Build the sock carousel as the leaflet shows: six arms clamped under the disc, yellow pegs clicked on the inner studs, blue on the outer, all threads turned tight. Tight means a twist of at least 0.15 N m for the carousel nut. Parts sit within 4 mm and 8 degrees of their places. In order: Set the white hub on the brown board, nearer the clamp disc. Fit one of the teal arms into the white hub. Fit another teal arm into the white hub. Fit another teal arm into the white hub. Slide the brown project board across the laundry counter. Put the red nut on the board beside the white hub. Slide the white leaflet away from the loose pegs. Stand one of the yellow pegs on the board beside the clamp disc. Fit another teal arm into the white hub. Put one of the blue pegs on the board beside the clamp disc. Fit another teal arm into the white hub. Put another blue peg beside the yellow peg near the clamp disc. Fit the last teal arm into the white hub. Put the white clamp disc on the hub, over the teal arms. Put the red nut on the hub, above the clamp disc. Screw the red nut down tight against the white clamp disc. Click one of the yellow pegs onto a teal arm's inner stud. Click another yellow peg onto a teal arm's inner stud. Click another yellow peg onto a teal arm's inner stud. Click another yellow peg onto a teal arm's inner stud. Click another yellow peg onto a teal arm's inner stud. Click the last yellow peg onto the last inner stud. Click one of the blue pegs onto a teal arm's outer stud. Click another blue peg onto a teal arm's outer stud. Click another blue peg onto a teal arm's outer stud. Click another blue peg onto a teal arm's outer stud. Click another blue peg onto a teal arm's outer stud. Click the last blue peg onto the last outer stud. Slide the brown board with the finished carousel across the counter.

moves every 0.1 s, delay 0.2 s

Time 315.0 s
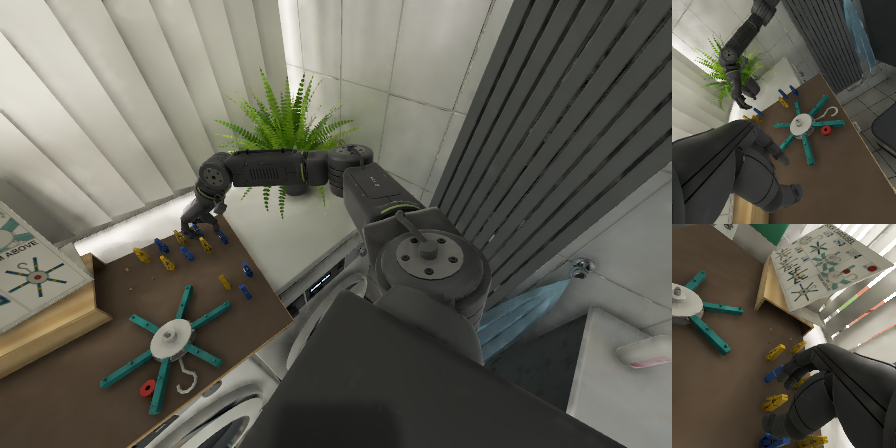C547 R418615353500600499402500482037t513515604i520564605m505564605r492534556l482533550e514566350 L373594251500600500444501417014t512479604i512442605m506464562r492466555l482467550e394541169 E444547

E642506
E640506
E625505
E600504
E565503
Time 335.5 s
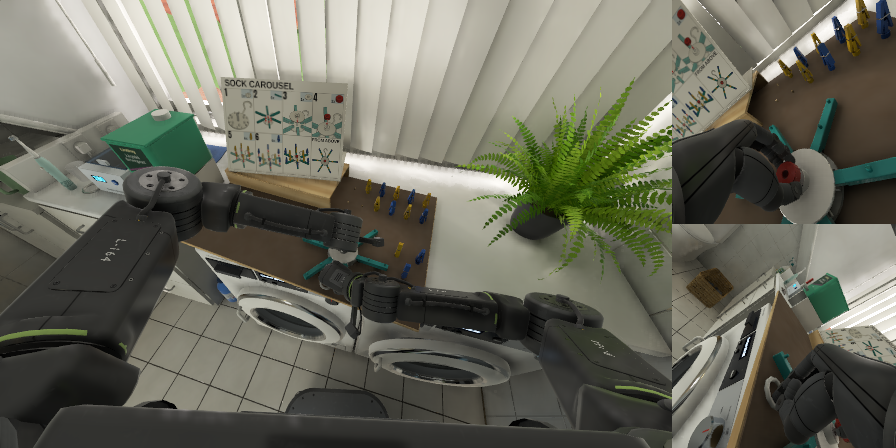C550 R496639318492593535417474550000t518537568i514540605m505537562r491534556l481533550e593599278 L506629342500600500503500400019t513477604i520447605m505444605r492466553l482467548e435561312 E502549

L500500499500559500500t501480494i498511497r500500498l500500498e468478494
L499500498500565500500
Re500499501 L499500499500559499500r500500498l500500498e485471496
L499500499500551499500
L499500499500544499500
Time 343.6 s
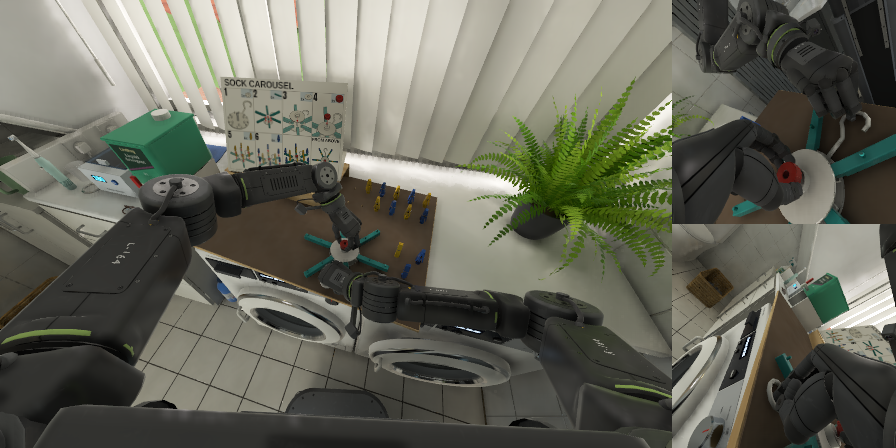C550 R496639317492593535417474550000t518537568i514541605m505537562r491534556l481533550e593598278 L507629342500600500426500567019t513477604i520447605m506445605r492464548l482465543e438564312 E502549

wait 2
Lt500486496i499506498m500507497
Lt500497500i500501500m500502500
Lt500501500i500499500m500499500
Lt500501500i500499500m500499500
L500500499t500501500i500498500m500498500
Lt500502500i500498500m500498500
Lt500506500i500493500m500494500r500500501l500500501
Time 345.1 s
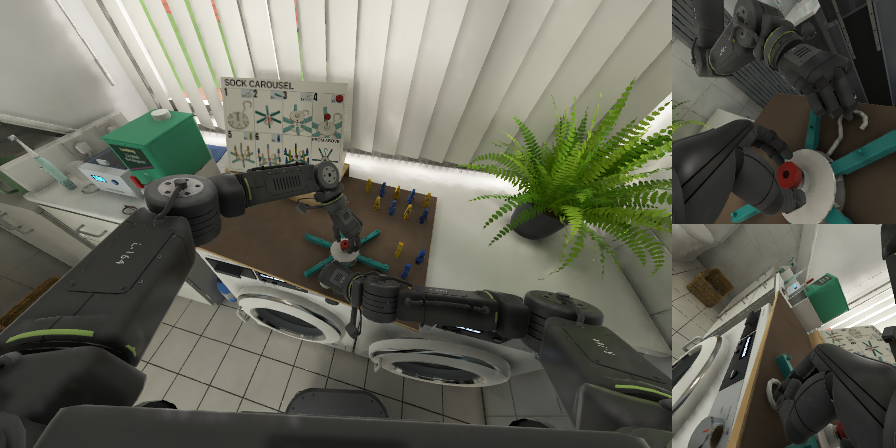C550 R496639317492593535417474550000t518537568i514541605m505537562r491534556l481533550e593598278 L507629342500600500428500569035t512485605i520438605m506437606r492466551l482466546e440564312 E502549

L500498501500439500500l500500501
L499498499500436499500r500500501l500500501e466467496
L500497498500445498500r500500501l500500501
L501497497500456498500r500499501
L502498497500463498500e515449502
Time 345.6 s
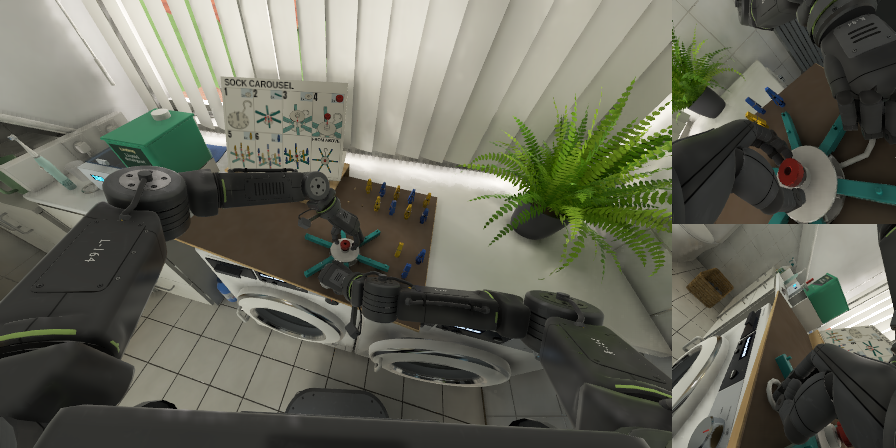C550 R496638317492593535417474550000t518537568i514540605m505537562r491534556l481533550e594598278 L507629343497600500401497516034t512484605i520438605m506437606r492467554l482467549e429558311 E502549

L501499497500467499500
L499499497500472499500e536448500
L498498497499477499500
L499498497499480499500
L499499499500480499500
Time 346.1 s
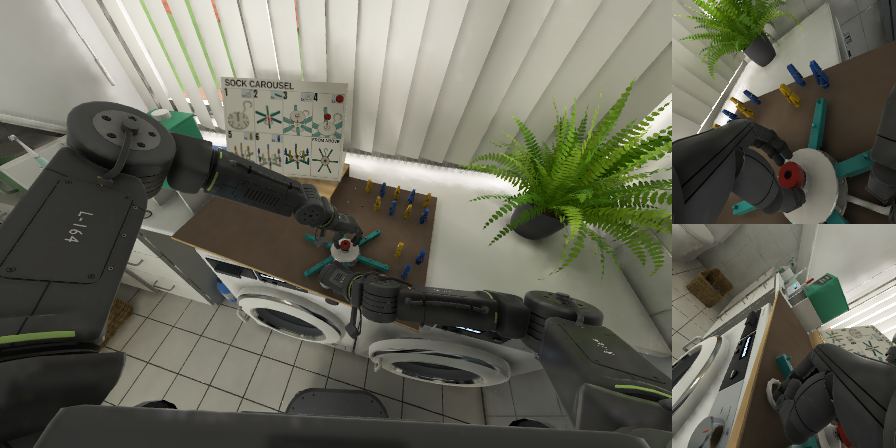C550 R496639318492593535417474550000t518537568i514540605m505537562r491534556l481533550e593598278 L507629343499600500408499462034t512484605i520438605m506437606r492466555l482467550e435537311 E502549

L499499500501481499500
L499499500501481500500
L500499500501481500500
L500499499500475500500e498518501
L500499499500461500500
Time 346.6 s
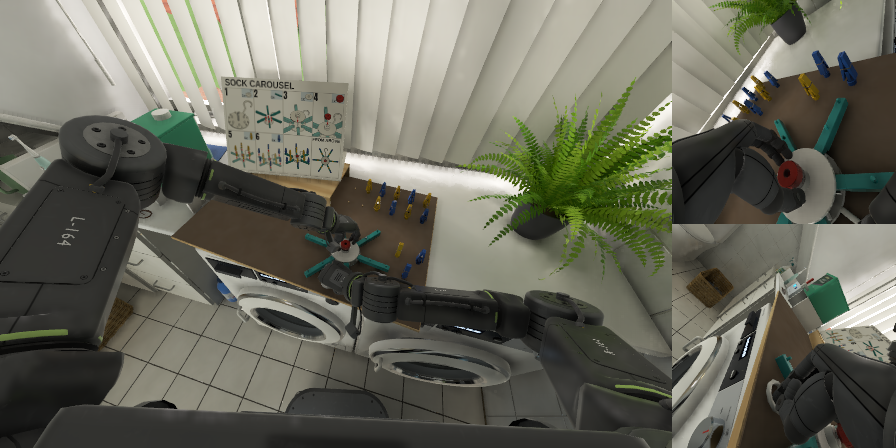C550 R497639318492593535417474550000t518537568i514540605m505537562r491534556l481533550e594598278 L507629343500600499421499438034t512484605i520438605m506437606r492466555l482467550e429543311 E502549

L500499499500446500500e517521505
L500499499501436500500e532518507
L500499499502440500500t500495500i500504500m500505500
L501498499502459500500t500494500i500505500m500506500
Lt500494500i500505500m500506500e517502503
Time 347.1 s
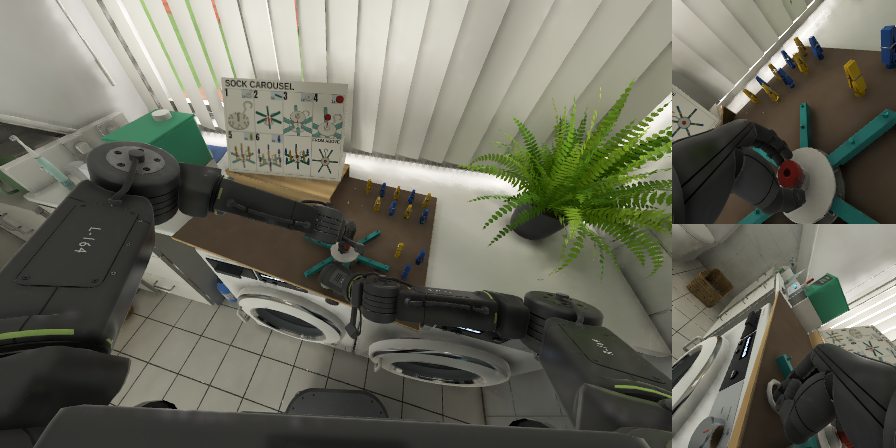C550 R496639318492593535417474550000t518537568i514540605m505537562r491534556l481533550e594599278 L507629343500600497468498405034t512484605i520438605m506437606r492466555l482467550e432551312 E502549

Lt500495500i499505500m500506500
Lt501500500i500505500m500506500
Li500505500m500501499
Lt500497499i500501500m499503499
Lt500489498i499502499m499506498
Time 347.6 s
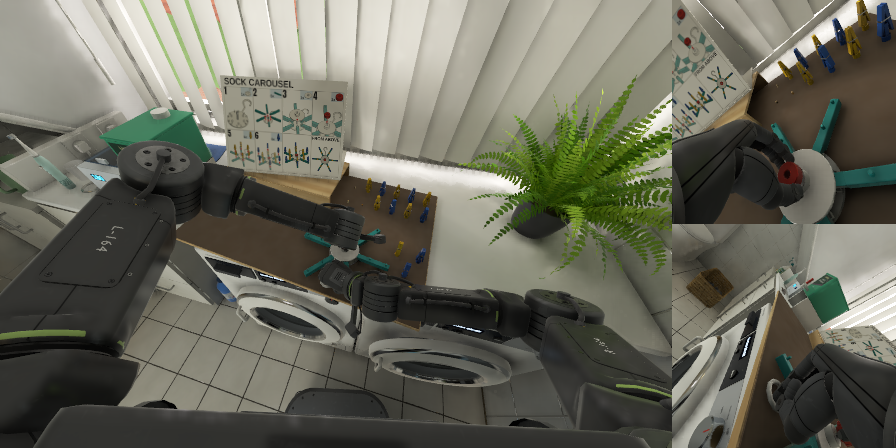C550 R496637318492593535417474550000t518537568i514540605m505537562r491534556l481533550e593598279 L507627343501600500504499400022t512479605i520445605m506444606r492466555l482467550e439551313 E502549

Lt501482495i499505498m499509497r500500497l500500498
Li499507498
L499500499500508500500m500510496l501500498
L499500499500528500500r500500498l501500498
L499500499500548500500r500500498e471488495
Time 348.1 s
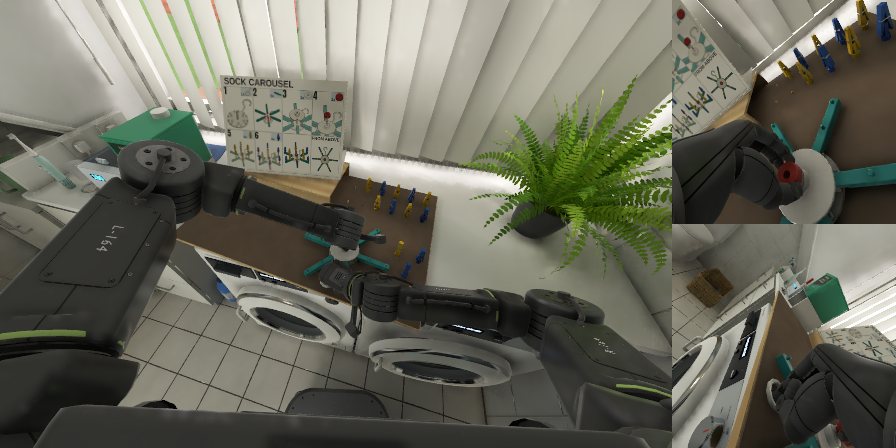C550 R496637318492593535417474550000t518537568i514540605m505537562r491534556l481533550e593598279 L507628343501600499503499400019t513478605i520446605m505445606r492466553l482467548e439551313 E502549

L499500498500562500500t501482495i499507498r500500498l500500498
L498500498500563500500t501480494i499508498m499511496r499500498l500500498e477476494
L498500498500553499500t501478493i498509497r499500498
L499500499500541499500t500478493r500500498l500499498e497484498
L499500499500533499500t500479493m500512495r500499498
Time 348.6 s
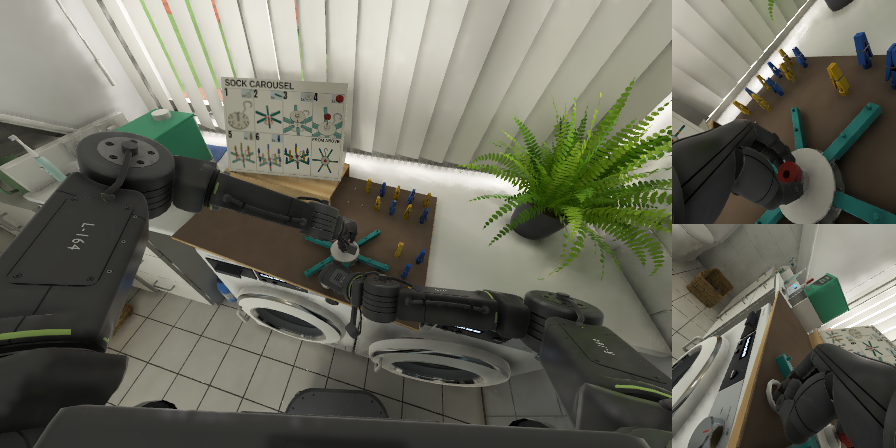C550 R496639318492593535417474550000t518537568i514540605m505537562r491534556l481533550e594598279 L508629343499600498439498421019t514477605i520447605m505445606r492466550l483467545e430548312 E502549

L499501498500529499500
L498500500501527499500e519478501
L499500501501526499500
L499500501501526499500
L499500500500526499500
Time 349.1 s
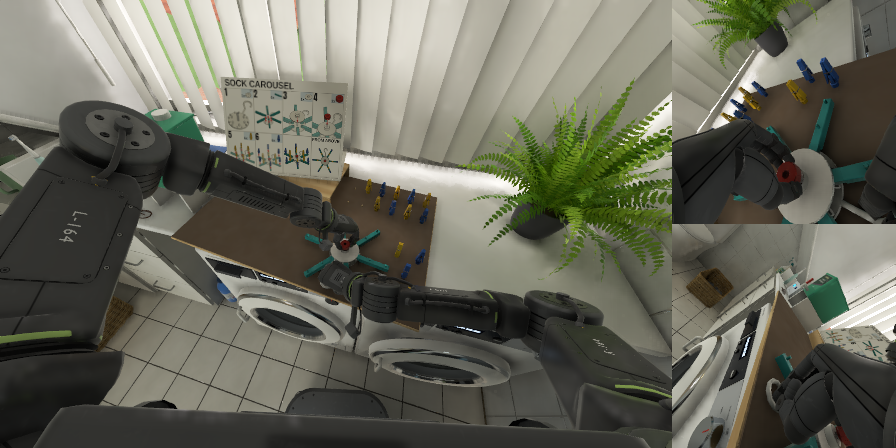C550 R496639318492593535417474550000t518537568i514540605m505537562r491534556l481533550e593598278 L507629342499600498410498457019t513477605i519447605m505445606r492465548l482466544e432538311 E502549

L498500499500526499500
L499500499500528500500t499479493r500499499l500499499
L499500499500539500500
L499500498499552500500e518539502
L499500498499563499500
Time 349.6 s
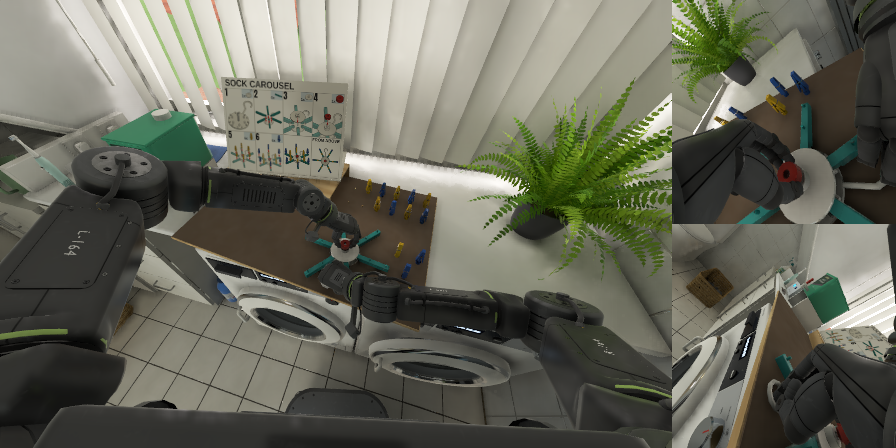C550 R496639318492593535417474550000t518537568i514540605m505537562r491534556l481533550e594598279 L507629343498600500400498492019t514477605i519447605m505445605r492465547l482466543e426552311 E502549

L500500498499566498500t498479493i499510497r500499500
L500500497499550498500
L500500497498529499500
Le517501502
hold
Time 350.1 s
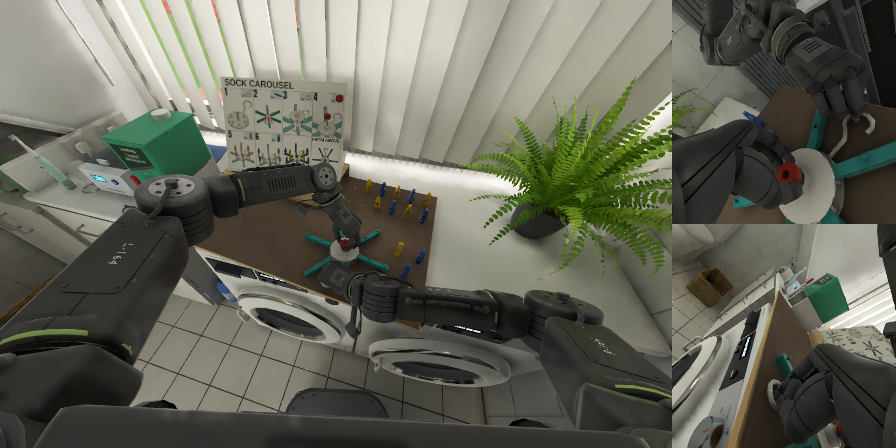C550 R496638318492593535417474550000t518537568i514541605m505537562r491534556l481533550e593598278 L507629343499600500423499564018t512477605i520447605m505445606r492464547l482465543e437564312 E502549

Ri500499500
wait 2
Lt500488497i499504499m500507498
Lt500499500i500501500m500501500
Lt500501500i500499500m500499500
Lt500501500i500498500m500498500
Lt500501500i500498500m500498500
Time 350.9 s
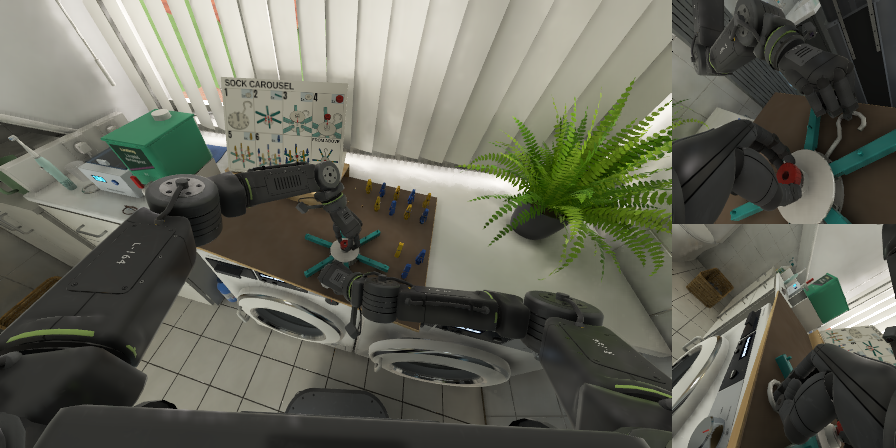C550 R496639318492593535417474550000t518537568i514541605m505537562r491534556l481533550e593598278 L507629342499600499427499569021t511480605i520447605m505445606r492464547l482465543e441564312 E502549

Ri500499500 L500499499t500502500i500497500m500497500
Lt501506499i500492500m500494499r500500501l500501502
Lt501505499r500502505l500501504
Ri500499500 Lt501502500r500501504
Lt501499500i500498500r500502504
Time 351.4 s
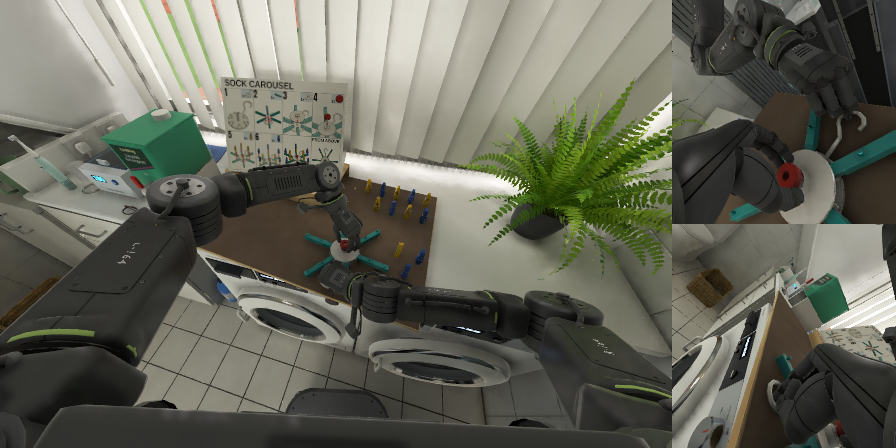C550 R496639317492593535417474550000t518537568i514540605m505537562r491534556l481533550e593598278 L507629342499600499427500569031t511484604i520441605m505439605r492464548l482466544e441564312 E502549

L500499499501490499500r500502503l501501503
L501499500501470499500r500501503l501501503
L501499501501450499500e461489496
L501499501501438499500
L500498499501438499500r500500501l500500501
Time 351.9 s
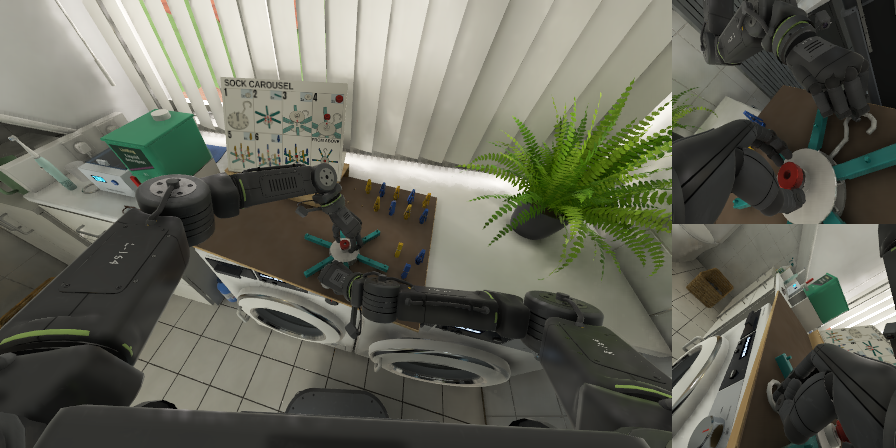C550 R496639317492593535417474550000t518537568i515540604m505537562r491534556l481533550e593598278 L507629343499600500416499554034t512484604i520438605m505437605r492467554l482467549e437564312 E502549

L500498498500449498500e482464498
L501497497500461497500
L501498498500469498500
L501499498500472499500
L499499498500473499500e532450501
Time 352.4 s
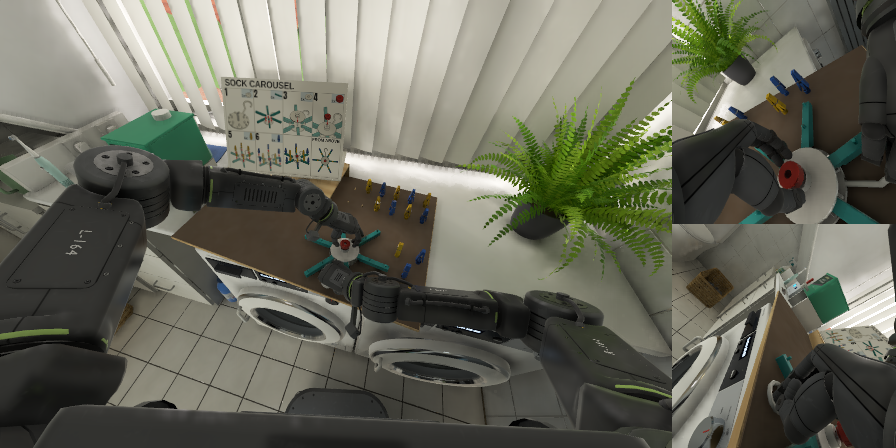C550 R496639318492593535417474550000t518537568i515540604m505537562r491534556l481533550e593598278 L508629343499600500401499484034t512484604i520438605m505437605r492467555l482467550e427552311 E502549

Ri500501500 L499499497499475499500
L499499496499476499500e499500500
Ri500499500 L500499497499476499500e485521500
L499499499501476499500
Ri500499500 L499498500501476500500
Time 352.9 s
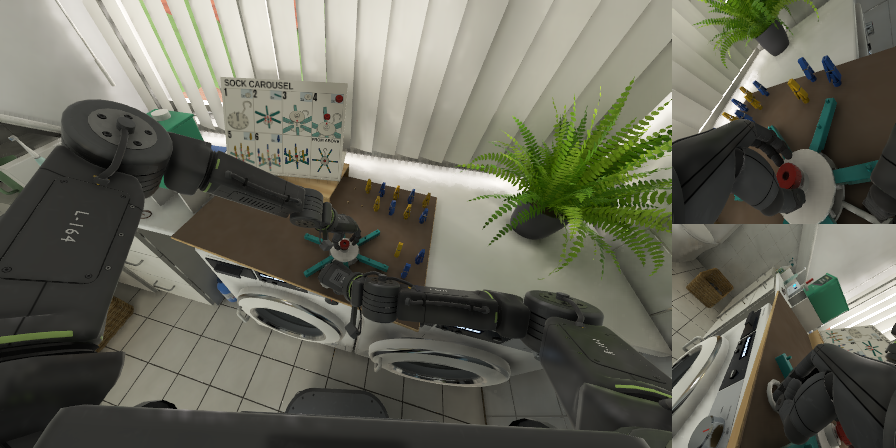C550 R496639318492593535417474550000t518537568i514541604m505537562r491534556l481533550e593598279 L507629343499600499414499450034t512484604i520438605m505437605r492467555l482467550e433538311 E502549

L500499501501470500500
Ri500501500 L500499500500456500500e504526503
L500499500501443500500e518523505
L500498499501435500500e533516507
Ri500501500 L501498499502442500500t500495500i500505500m500504500e538506507
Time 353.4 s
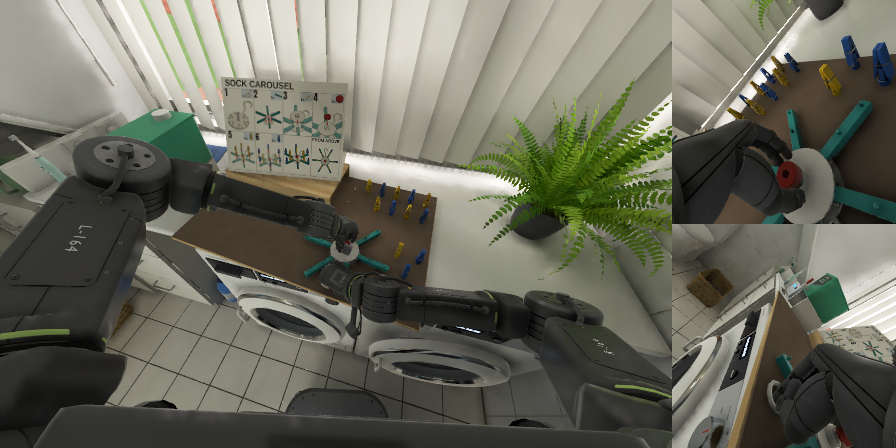C550 R496639318492593535417474550000t518537568i515540604m505537562r491534556l481533550e593599278 L507630343499600498445498417034t512484604i520438605m505437605r492467555l482467550e428549311 E502549

L501498498502461500500
Li500505500m500504500
Lt500496500i500505500m500504500
Lt500496500i500505500m500504500
L499500499t500496500i500505500m500502500
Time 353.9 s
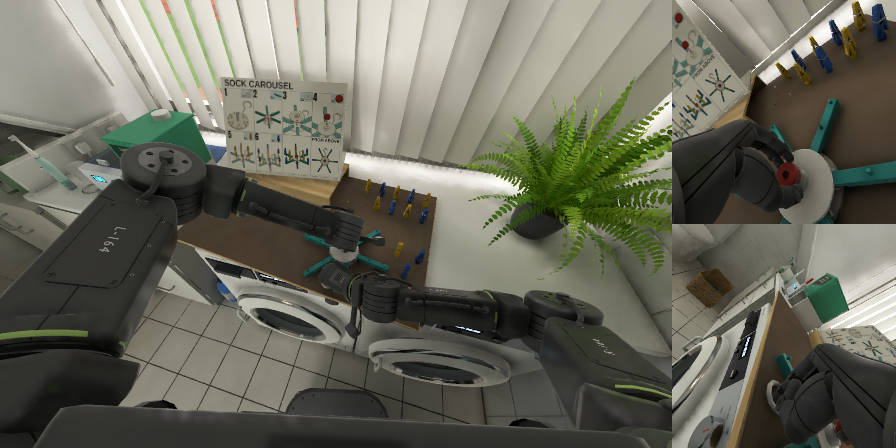C550 R496639318492593535417474550000t518537568i515539604m505537562r491534556l481533550e593598278 L507629343500600500502500400025t512480604i520443605m505442605r492467555l482467550e439552313 E502549

Lt500498500i500501500
Ri500501500 Lt501490497i499504498m500504498r500499499l500500499
Lt502482494i498508497m500508497r500500497l500500498
Lt502480493i498510497m500510496
L499500499500510500500r500500498l501500498
L499500499500530500500i499510497r500500498l501500498e480492497
L499500499499550500500r500500498e471484495
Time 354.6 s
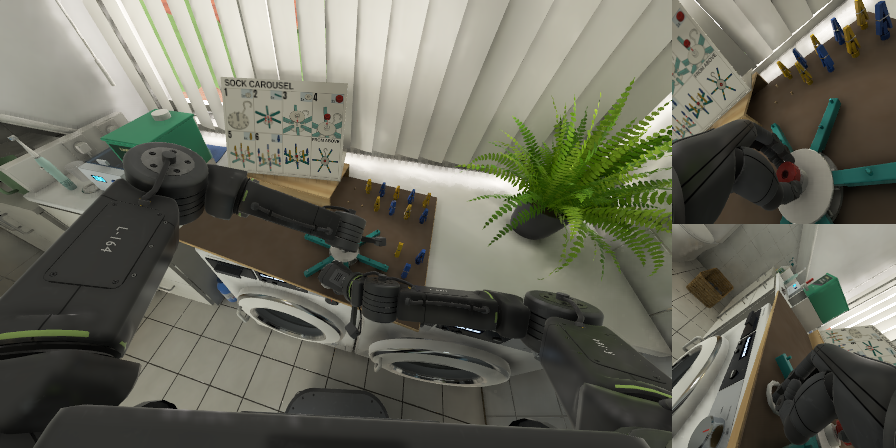C550 R496639318492593535417474550000t518537568i515538604m505537562r491534556l481533550e593598278 L507629343500600500503500400018t513476604i520447605m505443605r492467553l482467548e440552313 E502549

Ri499502500 L499500498499562500500r500500498l500500498
L499500498500562500500e478476494
L499500498501550499500m500509497r500500498l500500498
L499500499500538499500e497485498
L499500499500530499500
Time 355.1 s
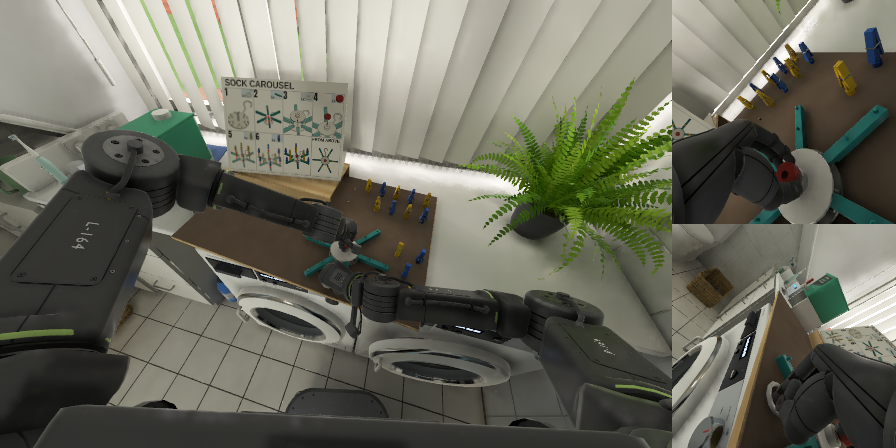C550 R496638318492593535417474550000t518537568i515538604m505537562r491534556l481533550e594598279 L508629343499600499444498417018t513476604i520447605m505444604r492467550l483467546e431546312 E502549

L500501498499527499500t500481493r499499499l500499499
L501501497500526499500e540459499
Ri500501500 L501500501501522499500e522479500
L501499502502520500500e494512501
L500499501501518500500t503480494i499508498r500499499l500499499
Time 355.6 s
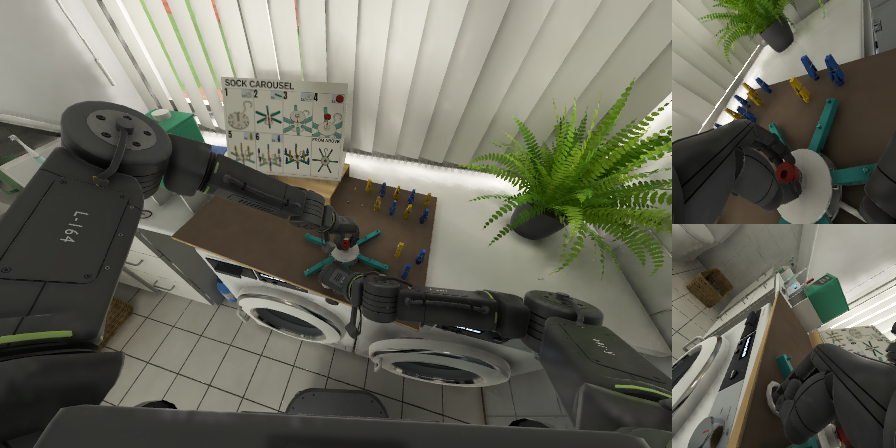C550 R496639318492593535417474550000t518537568i515538604m505537562r491534556l481533550e594598278 L508630342499600499412499452018t512476604i520448605m505444604r492466548l482466544e435537311 E502549

L498500499500519499500
L498500499499519499500
L498500499500518499500
L499500499500518500500
L499500499500522500500
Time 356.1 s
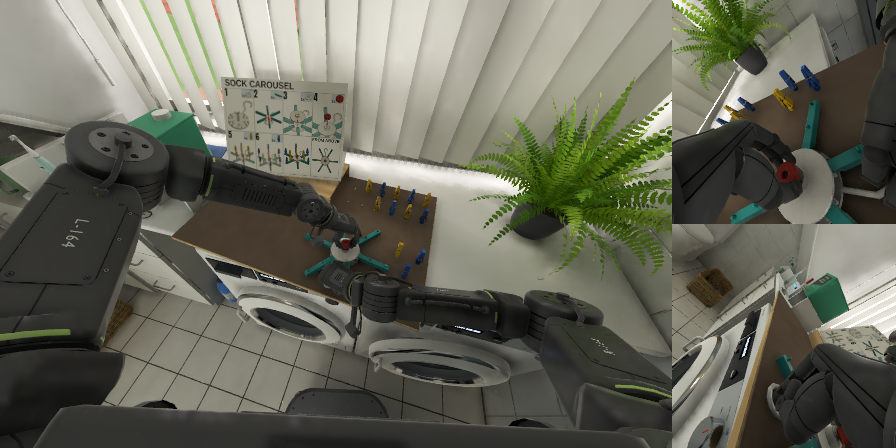C550 R496639318492593535417474550000t518537568i515538604m505537562r491534556l481533550e594598279 L508629342499600500403499477018t513476604i521447605m505444605r492465547l482465543e429546311 E502549

L499500498500536500500e507535501
L499500498499551500500
L500500498499563499500
L500500497499563498500e549524507
L501500497499546498500t500481493i497509496r500499499
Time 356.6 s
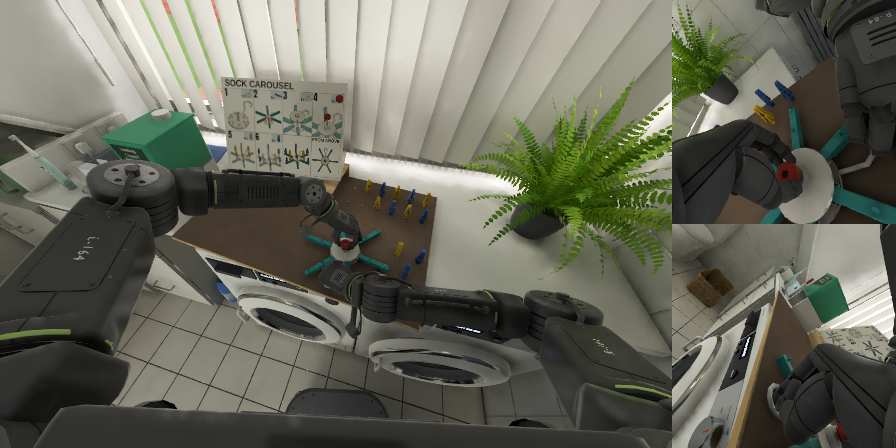C550 R496639318492593535417474550000t518537568i515538604m505537562r491534556l481533550e593598279 L507629343498600501402498518018t514476604i521447606m505444605r492465547l482465543e428558311 E502549

Ri499502501
hold
Ri499503501
hold
Ri500501500
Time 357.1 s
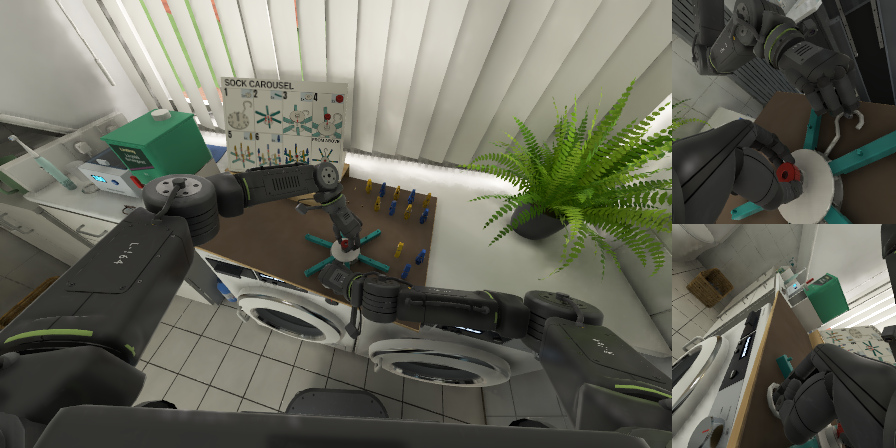C550 R496639317492593535417474550000t518537568i515539604m505537562r491534556l481533550e593598278 L507629342500600501427500568018t513476604i519447605m505444605r492464547l482465543e440564312 E502549

Lt500481494i499508498
Lt500491498i500504499m500504499
Lt500501500i500500499m500501500
Ri500501500 Li500499500m500499500
Lt500501500i499498500m500498500
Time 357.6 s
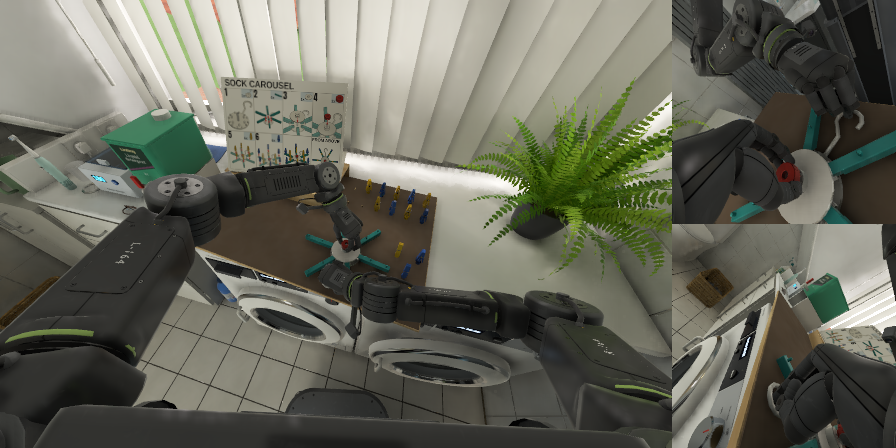C550 R496639317492593535417474550000t518537568i515539604m505537562r491534556l481533550e593598278 L507629342500600501427500569020t513478604i520447605m505444605r492464547l482465543e440564312 E502549

Lt500501500i500498500m500497500
Lt500503500i500497500m500497500
Lt500506500i500493500m500495500r500501503l500502502
Lt500505500m500497500l500501504
Lt500502500r500501506
Li500498500r500501503l500500502
L500499500500487500500l500500501
